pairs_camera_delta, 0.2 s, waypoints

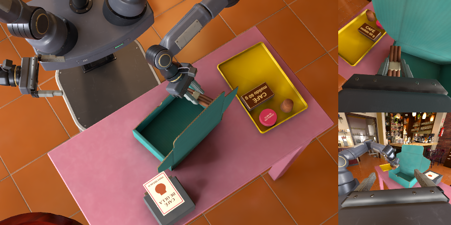R -345 -116 1663, 100 0 5, 2 91 -41, 110. L 97 -56 1804, 58 53 61, -47 84 -28, 32. Base. Camera 1813, -2 -33 -94

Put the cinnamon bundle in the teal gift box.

R: position x=+0 y=+0 z=+0 rotation rx=-0.1 ry=+0.0 rz=+0.0 | L: position x=-27 y=+45 z=-16 rotation rx=-0.2 ry=+2.4 rz=+6.1 grip=-2 | base forward=+0 left=+0 turn_left=+0.0
